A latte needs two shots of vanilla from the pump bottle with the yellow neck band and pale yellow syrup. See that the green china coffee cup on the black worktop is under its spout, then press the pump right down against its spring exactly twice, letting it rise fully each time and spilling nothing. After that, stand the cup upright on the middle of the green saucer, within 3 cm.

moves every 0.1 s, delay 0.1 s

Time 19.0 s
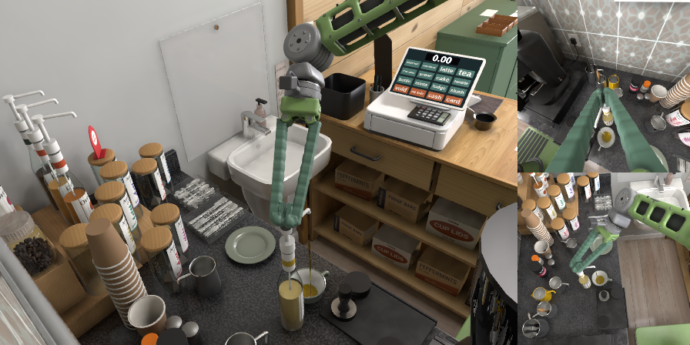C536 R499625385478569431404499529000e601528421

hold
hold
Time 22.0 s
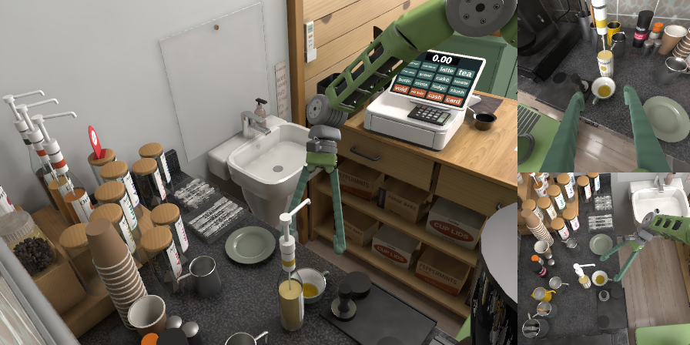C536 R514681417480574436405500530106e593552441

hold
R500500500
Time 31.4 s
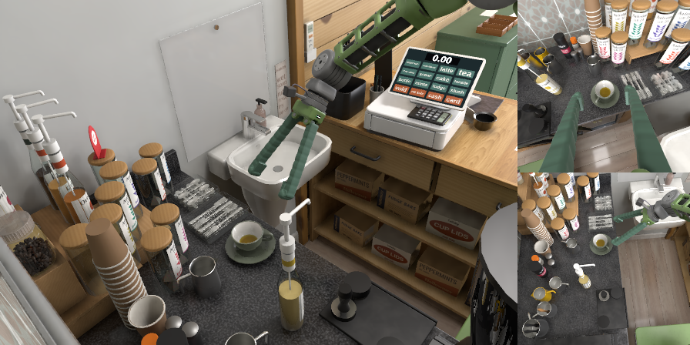C536 R491661457445574461442500582110e603543448

hold
hold
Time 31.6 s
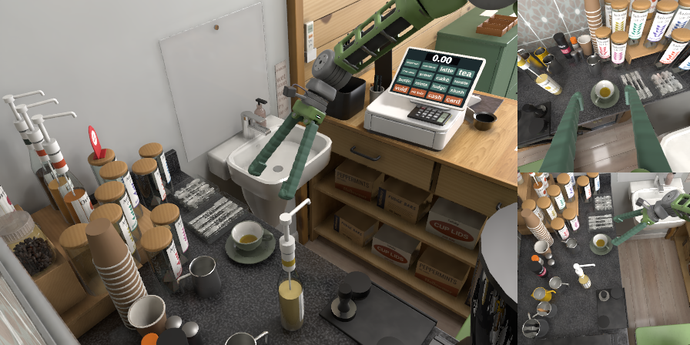C536 R491661457445574461442500582110e603543448

hold
hold
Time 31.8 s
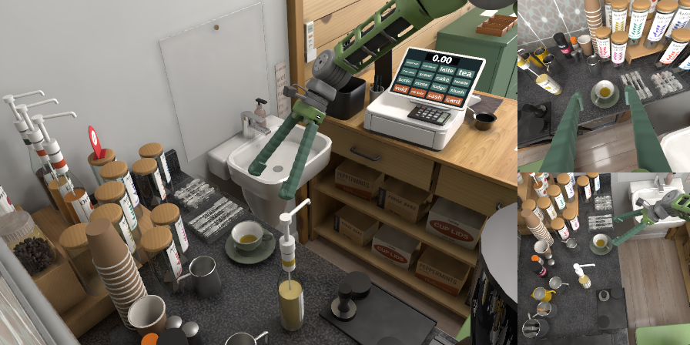C536 R491661457445574461442500582110e603543448

hold
hold
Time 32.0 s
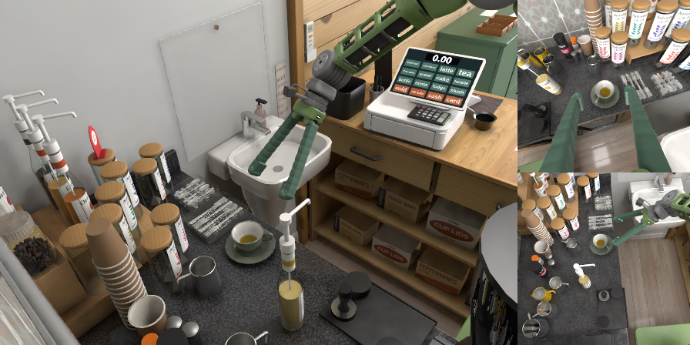C536 R491661457445574461442500582110e603543448

done
